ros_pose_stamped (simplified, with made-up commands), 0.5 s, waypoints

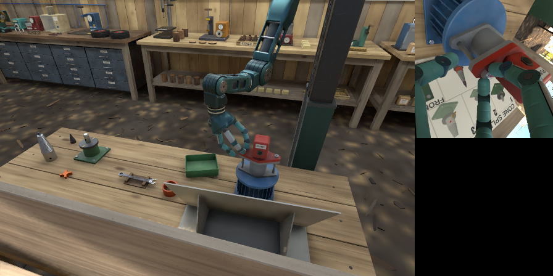R 145 423 202, -68 16 -72, -69 17 70, 35, tips 0 -47 153, 14 8 153, -12 7 153. Base. Camera 50 1076 692, 27 -78 -56, -95 -32 -1
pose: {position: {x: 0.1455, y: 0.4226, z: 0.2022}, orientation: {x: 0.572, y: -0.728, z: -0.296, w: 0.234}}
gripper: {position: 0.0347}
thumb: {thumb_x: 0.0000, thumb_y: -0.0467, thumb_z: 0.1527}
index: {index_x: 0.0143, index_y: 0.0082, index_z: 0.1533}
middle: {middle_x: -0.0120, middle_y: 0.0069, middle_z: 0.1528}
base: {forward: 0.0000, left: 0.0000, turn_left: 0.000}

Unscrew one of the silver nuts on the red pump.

pose: {position: {x: 0.1446, y: 0.4285, z: 0.2015}, orientation: {x: 0.803, y: -0.464, z: -0.186, w: 0.325}}
gripper: {position: 0.0184}
thumb: {thumb_x: 0.0000, thumb_y: -0.0466, thumb_z: 0.1527}
index: {index_x: 0.0035, index_y: 0.0018, index_z: 0.1479}
middle: {middle_x: -0.0089, middle_y: 0.0049, middle_z: 0.1501}
base: {forward: 0.0002, left: 0.0000, turn_left: 0.000}
